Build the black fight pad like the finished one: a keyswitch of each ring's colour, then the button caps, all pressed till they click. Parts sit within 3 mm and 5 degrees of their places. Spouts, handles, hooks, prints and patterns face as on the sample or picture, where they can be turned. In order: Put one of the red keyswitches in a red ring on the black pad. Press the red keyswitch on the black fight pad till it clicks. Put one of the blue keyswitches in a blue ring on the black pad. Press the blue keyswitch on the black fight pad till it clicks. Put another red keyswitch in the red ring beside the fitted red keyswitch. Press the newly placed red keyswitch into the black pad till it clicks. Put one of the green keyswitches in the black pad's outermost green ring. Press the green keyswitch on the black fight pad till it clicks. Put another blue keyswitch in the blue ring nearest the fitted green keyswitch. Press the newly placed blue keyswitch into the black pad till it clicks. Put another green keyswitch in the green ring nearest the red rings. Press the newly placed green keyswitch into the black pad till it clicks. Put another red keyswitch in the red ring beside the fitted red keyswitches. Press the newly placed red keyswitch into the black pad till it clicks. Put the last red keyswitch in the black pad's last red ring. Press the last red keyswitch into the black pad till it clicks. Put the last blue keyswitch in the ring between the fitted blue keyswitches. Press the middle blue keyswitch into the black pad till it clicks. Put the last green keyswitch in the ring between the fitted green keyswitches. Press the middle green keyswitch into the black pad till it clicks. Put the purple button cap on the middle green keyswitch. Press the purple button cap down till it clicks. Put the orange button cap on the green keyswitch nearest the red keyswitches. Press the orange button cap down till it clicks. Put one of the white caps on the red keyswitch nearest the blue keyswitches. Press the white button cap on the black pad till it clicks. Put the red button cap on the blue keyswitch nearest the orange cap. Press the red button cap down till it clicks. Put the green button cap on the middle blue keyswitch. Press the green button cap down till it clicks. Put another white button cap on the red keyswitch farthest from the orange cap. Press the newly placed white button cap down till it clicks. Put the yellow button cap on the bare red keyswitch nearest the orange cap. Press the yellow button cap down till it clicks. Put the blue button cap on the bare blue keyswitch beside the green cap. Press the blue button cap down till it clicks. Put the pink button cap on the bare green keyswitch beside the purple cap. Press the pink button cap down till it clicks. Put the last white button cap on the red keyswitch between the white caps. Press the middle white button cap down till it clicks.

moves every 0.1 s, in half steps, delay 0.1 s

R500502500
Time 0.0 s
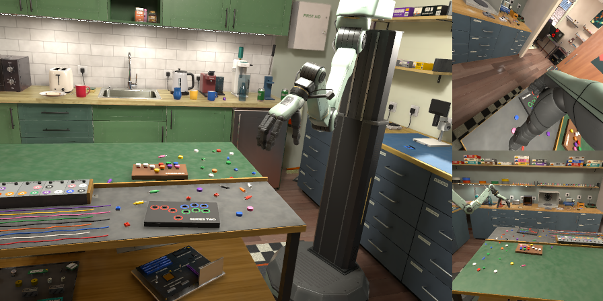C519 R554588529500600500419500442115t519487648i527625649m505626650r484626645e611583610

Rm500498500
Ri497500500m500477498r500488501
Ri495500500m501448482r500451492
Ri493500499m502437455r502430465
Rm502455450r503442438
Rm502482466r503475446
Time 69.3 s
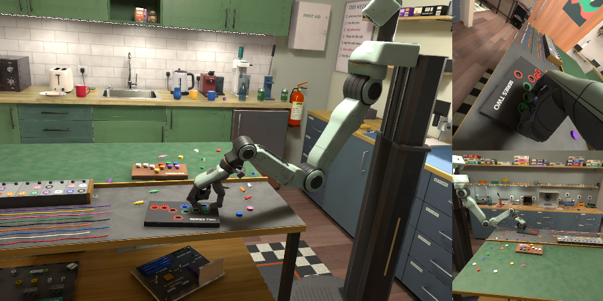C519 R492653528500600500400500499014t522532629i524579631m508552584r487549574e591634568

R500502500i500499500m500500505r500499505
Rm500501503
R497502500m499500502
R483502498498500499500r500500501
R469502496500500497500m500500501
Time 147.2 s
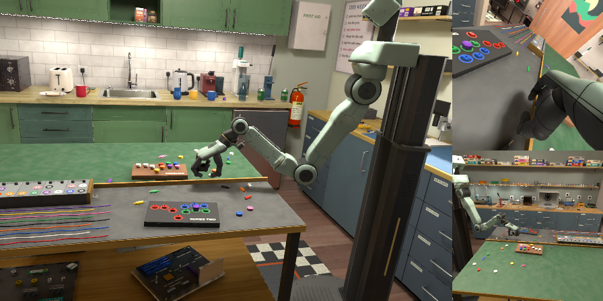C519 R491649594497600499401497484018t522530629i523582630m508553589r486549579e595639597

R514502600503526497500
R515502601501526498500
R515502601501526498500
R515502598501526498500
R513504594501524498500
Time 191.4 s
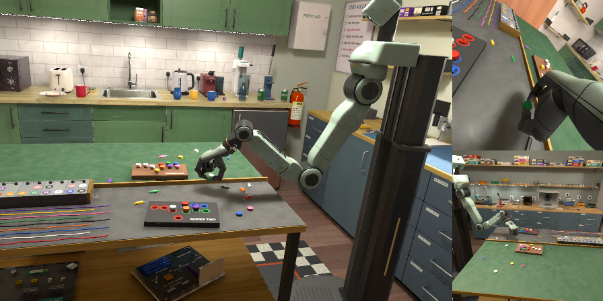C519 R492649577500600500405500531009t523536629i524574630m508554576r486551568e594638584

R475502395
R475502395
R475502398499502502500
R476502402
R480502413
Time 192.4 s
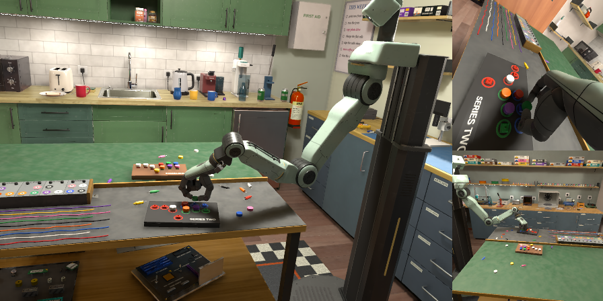C519 R482651537500600501406500534009t523536629i524574630m508554576r486551568e583629565

R502510501
R502508501
R500506500
hold
hold
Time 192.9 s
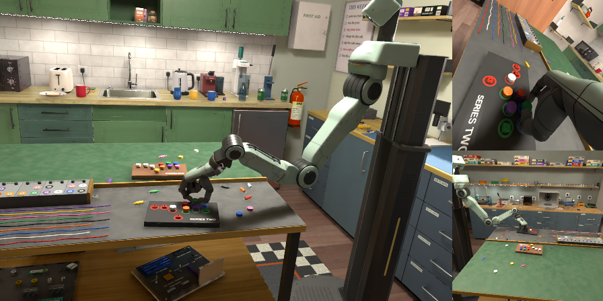C519 R482653537500600501406500534009t523536629i524574630m508554576r486551568e584629565

hold
R499504502
R499508502
R500508503
R500508503
R500508500
hold
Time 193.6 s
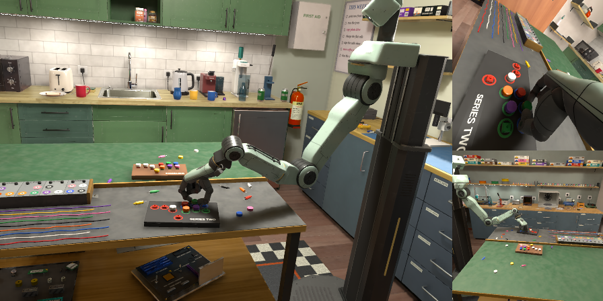C519 R482654538500600501406500534009t523536629i524574630m508554576r486551568e584629566

R500504500
hold
hold
Rt500502499i501496498
Rt500501500i500499500
Rt500499500i500501500
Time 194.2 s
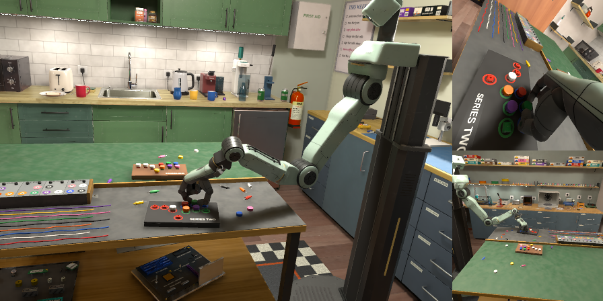C519 R482654538500600501406500534010t523536629i524574630m508554576r486551568e585629566

hold
Rt500499500i500501500
Rt500499500i500501500
Rt500496500i499503500
Rt500494501i499507500m500499504r500499503
Rt500496500i499505500m500500507r500498507
Rt500500499m500500507r500497508
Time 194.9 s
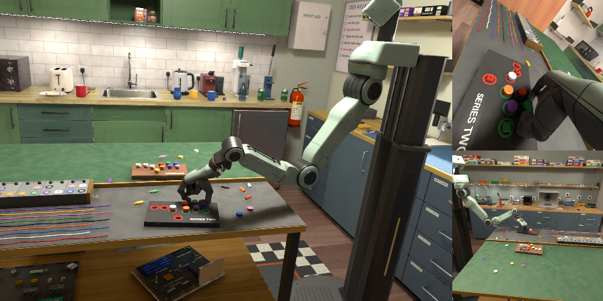C519 R482655538500600501406500534019t523529629i523582631m508553580r486550571e585630566

R500500500t500502499m500500507r500499507
R500486500500500503500m500499506r500500505
R497472500502500507500m500499505r500500503
R479480506502500510500
R462496510503500508500
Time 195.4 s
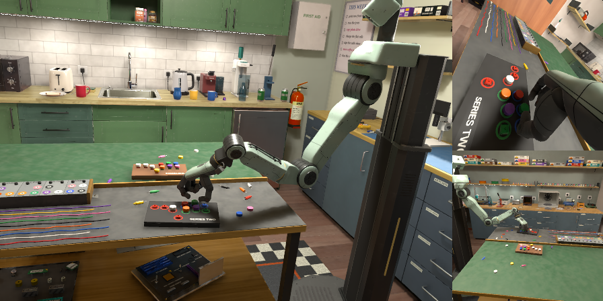C519 R480650538495600501406495534017t522531628i523582631m508552589r486548579e584629566

R472510508r500500501
R490518502
R502524501
R504530501
R502542501t500499502
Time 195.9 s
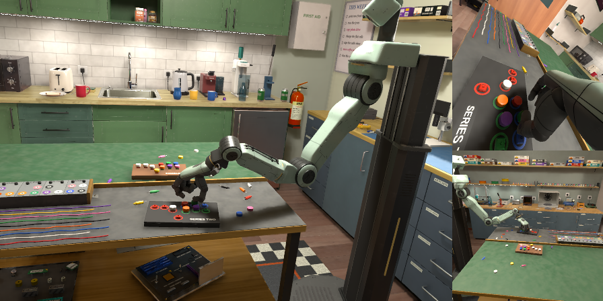C519 R477652539493600502406493534015t522533626i523582631m508552589r486548580e583628566

R502550501500500500500t500498503
R500548503t500497505
Rt501495507
R496546505t501494508
Rt501493508
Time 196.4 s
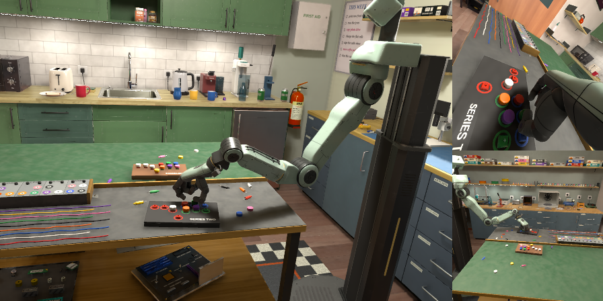C519 R477653538493600501406493534014t521534624i523582631m508552589r486548580e583629566

R498542506t502492509
R496516505t502492509
R496490510t502492509
R498486536t501492507
R500488567502502501500t499494503
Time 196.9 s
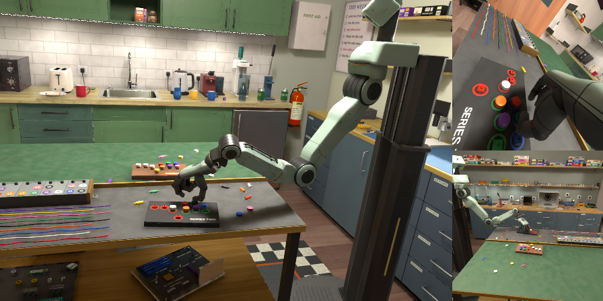C519 R476650542494600502406494534021t524527633i523582631m508552589r486548580e582629567

R499494592502504501500t499498500
R496500605500506500500t499504496
R494504607t499506495
R494504607501504498500
R494502607501506498500
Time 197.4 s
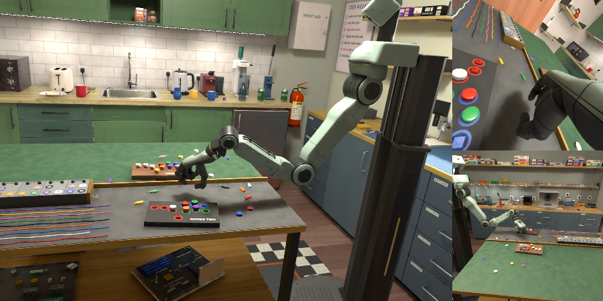C519 R475649569495600502407494538018t522530629i523582631m508552589r486548580e584632579

R496502608498506499500
R497502606498504499500
R496502605500504500500
R493502605501506498500
R494502607501506498500
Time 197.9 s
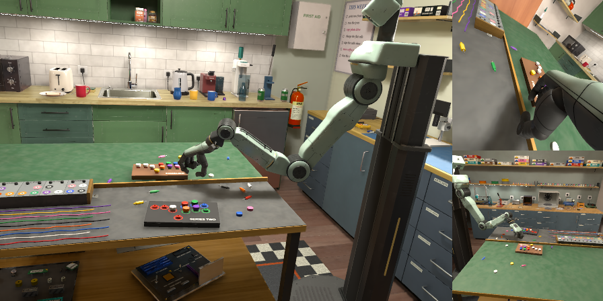C519 R474649599496600502409496542018t522530629i523582631m508552589r486548580e583632591

R494502607500504500500
R496502608500504500500
R496502608501506498500
R496502605501506498500
R496502605500506500500
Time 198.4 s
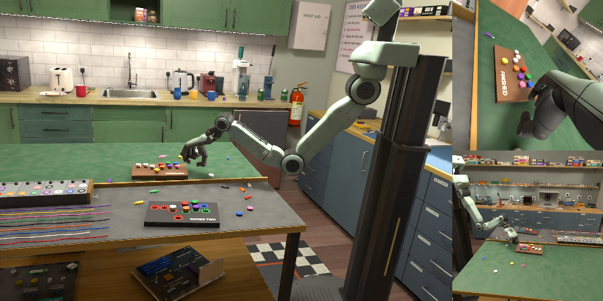C519 R473649628498600501411497546018t522530629i523582631m508552589r486548580e580630603

R494502607
R494500607500504500500
R497502606500506500500
R496502605500506500500
R496502605501504498500
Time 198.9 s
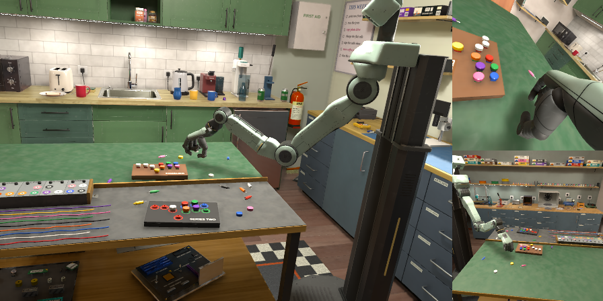C519 R472649658498600500413498550018t522530629i523582631m508552589r486548580e576624616

R496502608501504498500
R496502608500506500500
R494500607500506500500
R496500605502506501500
R496502602502504501500
